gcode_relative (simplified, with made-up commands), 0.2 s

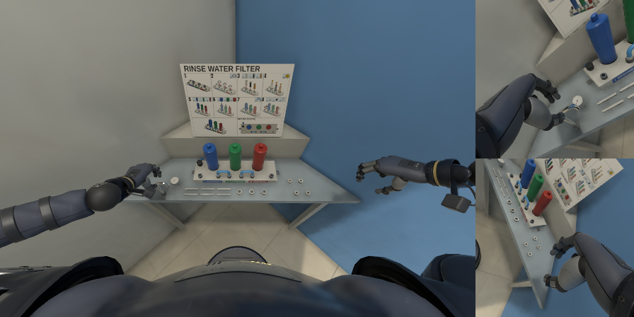R 342 -417 281, 0 0 -100, 79 61 0, 41, tips 15 19 124, 23 74 125, 6 75 125, -10 40 66, -21 39 60. L 414 327 169, 18 -1 -98, -98 3 -18, 27, tips 15 -26 125, 23 -68 125, 6 -68 125, -10 -40 66, -21 -39 60. Base. Head 0 55. Camera 122 0 736, 57 0 -82, 0 -100 0

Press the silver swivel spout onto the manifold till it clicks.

T1 G91 G1 X0.0 Y0.0 Z0.0 A0.0 B0.0 C0.0 S40.9
T2 G91 G1 X5.3 Y-0.5 Z-9.2 A0.1 B0.1 C0.3 S27.0
